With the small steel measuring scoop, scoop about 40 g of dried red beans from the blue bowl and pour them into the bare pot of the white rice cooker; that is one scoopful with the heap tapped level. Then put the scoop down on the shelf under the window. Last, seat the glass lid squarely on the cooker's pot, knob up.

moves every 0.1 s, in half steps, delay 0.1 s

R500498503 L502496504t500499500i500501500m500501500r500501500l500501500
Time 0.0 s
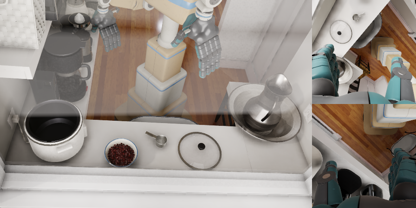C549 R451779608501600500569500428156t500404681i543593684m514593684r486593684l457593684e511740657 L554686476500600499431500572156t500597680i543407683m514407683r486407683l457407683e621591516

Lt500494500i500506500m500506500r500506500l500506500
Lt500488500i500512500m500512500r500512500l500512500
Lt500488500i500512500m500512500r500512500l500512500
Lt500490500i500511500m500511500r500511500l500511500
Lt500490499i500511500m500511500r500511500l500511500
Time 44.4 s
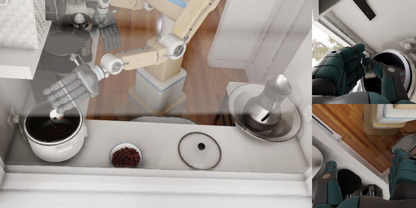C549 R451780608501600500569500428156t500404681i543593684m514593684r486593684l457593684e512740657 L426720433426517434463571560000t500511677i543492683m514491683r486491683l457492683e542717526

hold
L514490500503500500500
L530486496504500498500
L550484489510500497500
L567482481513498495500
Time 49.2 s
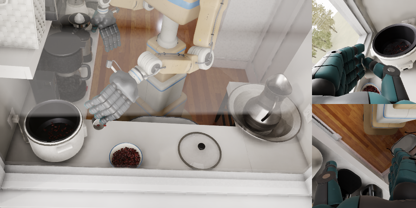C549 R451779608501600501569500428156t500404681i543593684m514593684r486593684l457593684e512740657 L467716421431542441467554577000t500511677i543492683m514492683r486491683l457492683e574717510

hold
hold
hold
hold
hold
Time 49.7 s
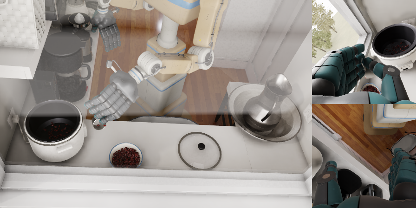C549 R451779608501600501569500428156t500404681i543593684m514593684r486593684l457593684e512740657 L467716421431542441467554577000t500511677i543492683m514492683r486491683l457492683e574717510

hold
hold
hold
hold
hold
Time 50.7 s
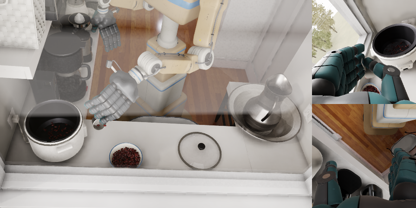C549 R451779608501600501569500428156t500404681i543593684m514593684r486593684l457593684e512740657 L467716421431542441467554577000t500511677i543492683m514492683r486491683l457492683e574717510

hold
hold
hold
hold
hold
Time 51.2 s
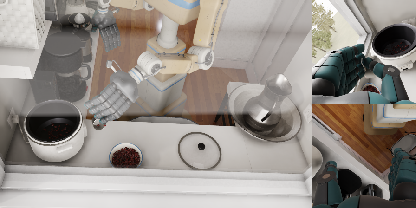C549 R451779608501600501569500428156t500404681i543593684m514593684r486593684l457593684e512740657 L467716421431542441467554577000t500511677i543492683m514492683r486492683l457492683e574717510

hold
hold
hold
hold
hold
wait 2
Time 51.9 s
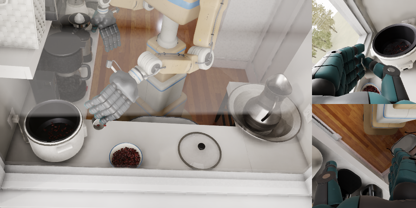C549 R451779608501600501569500428156t500404681i543593684m514593684r486593684l457593684e512740657 L467716421431542441467554577000t500511677i543492683m514492683r486492683l457492683e574717510

hold
hold
hold
hold
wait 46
L508504499504498501500
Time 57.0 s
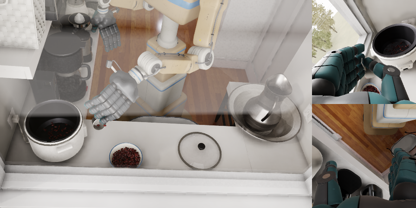C549 R451779608501600501569500428156t500404681i543593684m514593684r486593684l457593684e512740657 L467716421431542441467554577000t500511677i543492683m514492683r486492683l457492683e574717510

L519514491512494501500
L532528483519490501500
L539540476525488503500
L547548472532484503500
L550550471534482504500
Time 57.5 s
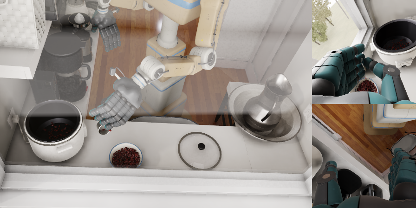C549 R451779608501600501569500428156t500404681i543593684m514593684r486593684l457593684e512740657 L474725416435550443460540582000t500511677i543492683m514492683r486492683l457492683e578715506

L550550471532482503500
L550550471532484503500
L547546472530484502500
L543542474528486502500
L533530481520488502500
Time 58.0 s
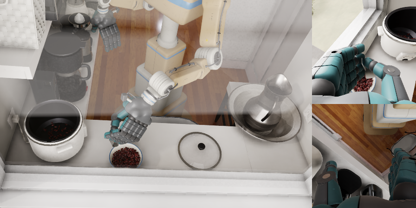C549 R451779608501600501569500428156t500404681i543593684m514593684r486593684l457593684e512740657 L486739408441564451447515583000t500511677i543492683m514492683r486492683l457492683e581710502

L522518489514492500500
L511504498
hold
hold
L499496504
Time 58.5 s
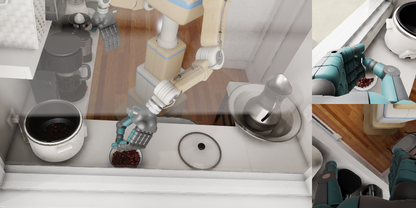C549 R451780608501600501569500428156t500404681i543593684m514593684r486593684l457593684e511740658 L492744404443568455442504581000t500511677i543492683m514492683r486492683l457492683e581708500

hold
hold
hold
hold
hold
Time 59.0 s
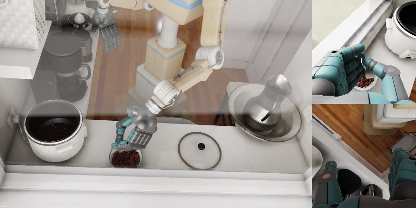C549 R451780608501600501569500428156t500404681i543593684m514593684r486593684l457593684e512740657 L491744404443569455442505581000t500511677i543492683m514492683r486492683l457492683e581708500

hold
L503510502505500503500
L504526501510500507500
L508540499515498510500
L508546499518498513500
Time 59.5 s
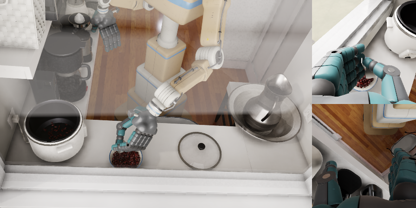C549 R451779608501600501569500428156t500404681i543593684m514593684r486593684l457593684e512740657 L492749404440569458442498581000t500511677i543492683m514492683r486492683l457492683e580707499

L504536505515500510500
L495520514508500506500
L489504522
L486498527
L484494526500500500500
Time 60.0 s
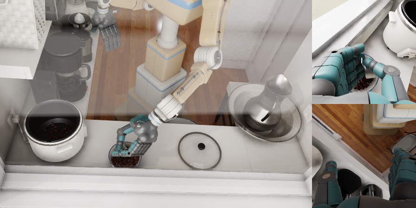C549 R451779608501600501569500428156t500404681i543593684m514593684r486593684l457593684e511740658 L491757406436568464442487580000t500511677i543492683m514492683r486492683l457492683e579708500

L487498522
L495506514
L503516502498500499500
L509524494497500498500
L510524493495500497500
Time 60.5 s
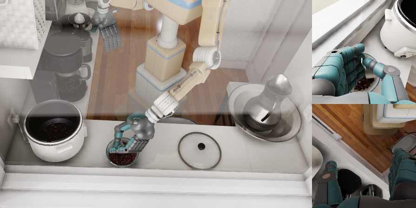C549 R451779608501600501569500428156t500404681i543593684m514593684r486593684l457593684e512740657 L489760408437568464442488580000t500511677i543492683m514492683r486492683l457492683e578709502

L509520494490500493500
L508516496485500490500
L506510499484500488500
L503506502483500486500
L502504504478500482500
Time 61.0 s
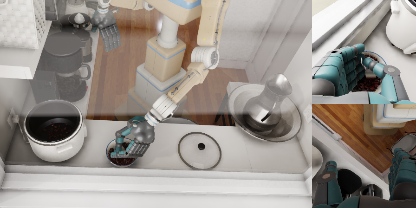C549 R451780608501600500569500428156t500404681i543593684m514593684r486593684l457593684e511740657 L491763406441569458441499581000t500511677i543492683m514492683r486492683l457492683e577711503

L504504505474500482500
L503504507475498483500
L501504506480498486500
L501502506480500486500
L500500507479500485500
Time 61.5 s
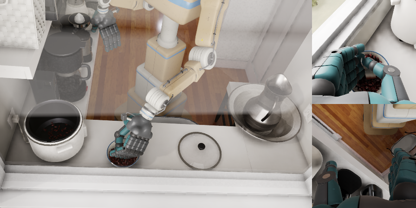C549 R451780608501600501569500428156t500404681i543593684m514593684r486593684l457593684e512740657 L490764406451567445443522579000t500511677i543492683m514492683r486492683l457492683e575716508

L500500507482500487500
L501500506487500491500
hold
L502498504
L502498504498500499500
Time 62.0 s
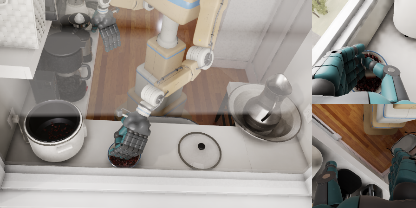C549 R451780608501600501569500428156t500404681i543593684m514593684r486593684l457593684e512740657 L490764407457564437446537575000t500511677i543492683m514492683r486492683l457492683e574719512

hold
hold
hold
hold
hold
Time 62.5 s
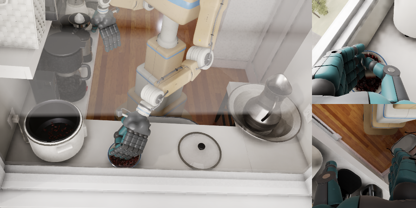C549 R451779608501600501569500428156t500404681i543593684m514593684r486593684l457593684e512740657 L490764407457564436446538575000t500511677i543492683m514492683r486492683l457492683e574719512

hold
hold
L502498504495500497500
L501498506490500493500
L501498506487500491500
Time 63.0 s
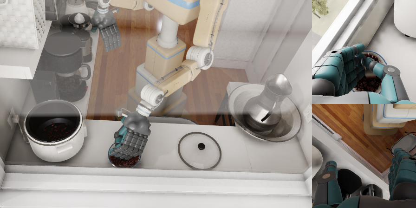C549 R451779608501600501569500428156t500404681i543593684m514593684r486593684l457593684e512740657 L490764407458564436446539575000t500511677i543492683m514492683r486492683l457492683e574719512

L501496506484500488500
L501496506480500486500
L501494506479498485500
L500490507479498485500
L498486510479500485500
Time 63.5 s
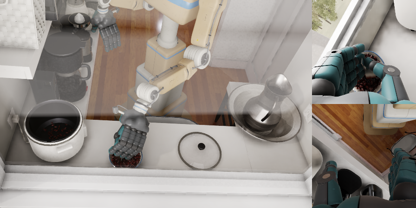C549 R451780608501600501569500428156t500404681i543593684m514593684r486593684l457593684e512740657 L490764407465558426451556567000t500511677i543492683m514492683r486492683l457492683e571723517

L495484511479500485500
L495484511480500486500
L494484513482500487500
L492484514480500486500
L491486516480500486500
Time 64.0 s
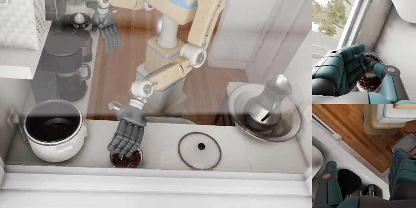C549 R451779608501600501569500428156t500404681i543593684m514593684r486593684l457593684e512740657 L489761410472547416461574554000t500511677i543492683m514492683r486492683l457492683e567726525

L494488515482500487500
L496488517482500487500
L497488518480500486500
L497488518479500485500
L500488514479500485500
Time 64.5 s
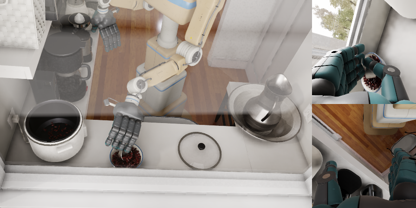C549 R451779608501600501569500428156t500404681i543593684m514593684r486593684l457593684e512740657 L487758413477534409472587540000t500511677i543492683m514492683r486492683l457492683e564729531

L498488516477500484500
L497488515475500483500
L492486514474500482500
L489482512474500482500
L488478511475500483500
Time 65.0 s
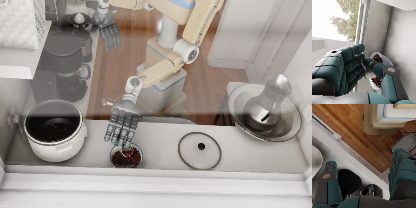C549 R451779608501600501569500428156t500404681i543593684m514593684r486593684l457593684e512740657 L486756416481518404485597521000t500511677i543492683m514492683r486492683l457492683e561730535

L488474506477500484500
L489478505482500487500
L492484504489500492500
L498488503493500495500
hold
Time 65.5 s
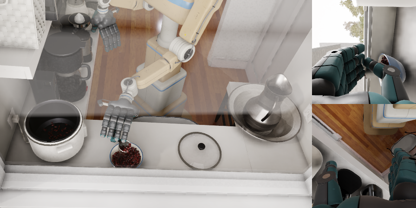C549 R451780608501600501569500428156t500404681i543593684m514593684r486593684l457593684e512740657 L483752417483503402498600504000t500511677i543492683m514492683r486492683l457492683e556729536

hold
hold
L502496504
hold
hold
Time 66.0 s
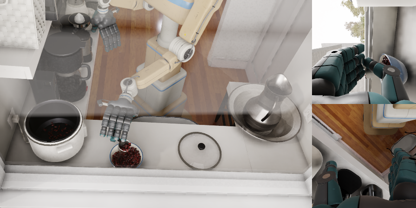C549 R451780608501600501569500428156t500404681i543593684m514593684r486593684l457593684e512740657 L483751417483502402499600502000t500511677i543492683m514492683r486492683l457492683e556729535

hold
hold
hold
hold
hold
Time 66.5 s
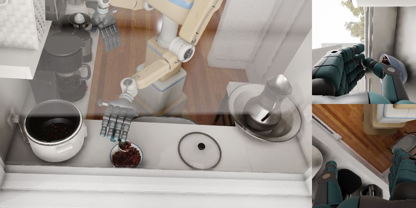C549 R451780608501600501569500428156t500404681i543593684m514593684r486593684l457593684e512740657 L483751417483502402499600502000t500511677i543492683m514492683r486492683l457492683e556729536

hold
hold
hold
hold
hold
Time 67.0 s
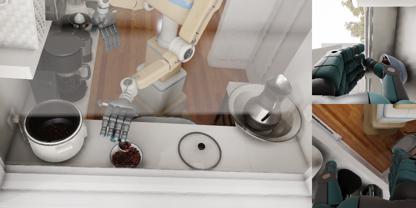C549 R451780608501600501569500428156t500404681i543593684m514593684r486593684l457593684e512740657 L483751417483502402499600503000t500511677i543492683m514492683r486492683l457492683e556729536

hold
hold
hold
hold
hold
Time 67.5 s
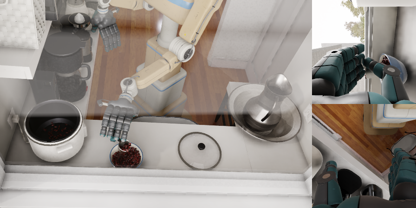C549 R451780608501600501569500428156t500404681i543593684m514593684r486593684l457593684e512740657 L483751417483502402499600503000t500511677i543492683m514492683r486492683l457492683e556729536

hold
hold
hold
hold
hold
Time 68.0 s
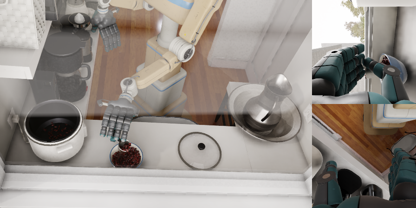C549 R451780608501600501569500428156t500404681i543593684m514593684r486593684l457593684e512740657 L483751417483502402499600503000t500511677i543492683m514492683r486492683l457492683e556729536

hold
hold
hold
hold
hold
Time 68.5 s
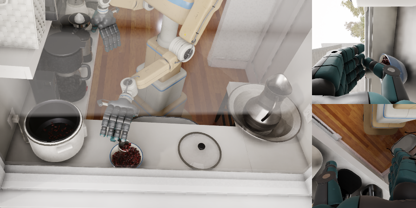C549 R451780608501600501569500428156t500404681i543593684m514593684r486593684l457593684e512740657 L483751417483502402499600503000t500511677i543492683m514492683r486492683l457492683e556729536

hold
hold
hold
hold
hold
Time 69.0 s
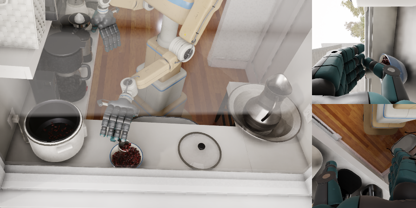C549 R451780608501600501569500428156t500404681i543593684m514593684r486593684l457593684e512740657 L483751417483502402499600503000t500511677i543492683m514492683r486492683l457492683e556729536

hold
hold
hold
hold
hold
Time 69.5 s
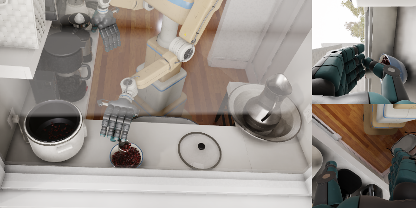C549 R451780608501600501569500428156t500404681i543593684m514593684r486593684l457593684e512740657 L483751417483502402499600503000t500511677i543492683m514492683r486492683l457492683e556729536

hold
hold
hold
hold
hold
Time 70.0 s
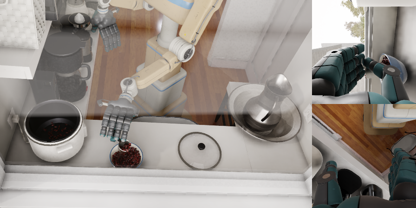C549 R451780608501600501569500428156t500404681i543593684m514593684r486593684l457593684e512740657 L483751417483502402499600503000t500511677i543492683m514492683r486492683l457492683e556729536

hold
hold
hold
hold
hold
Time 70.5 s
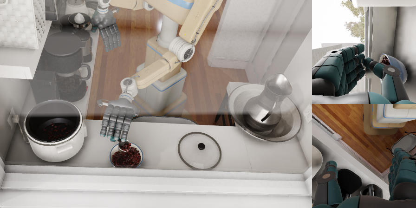C549 R451780608501600501569500428156t500404681i543593684m514593684r486593684l457593684e512740657 L483751417483502402499600503000t500511677i543492683m514492683r486492683l457492683e556729536

L503494500498500496500
L505492496496500492500
L505492493494500488500
L506492492493500485500
L505492493494500488500
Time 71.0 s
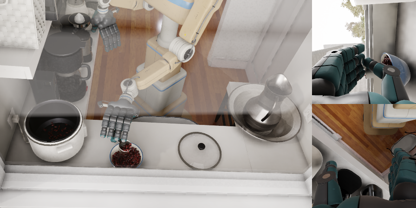C549 R451780608501600500569500428156t500404681i543593684m514593684r486593684l457593684e512740657 L483751416483501401504600500000t500511677i543492683m514492683r486492683l457492683e556728534

L502494497496500492500
L491494506496500495500
L485494511
L507494500500500500500
L534496487
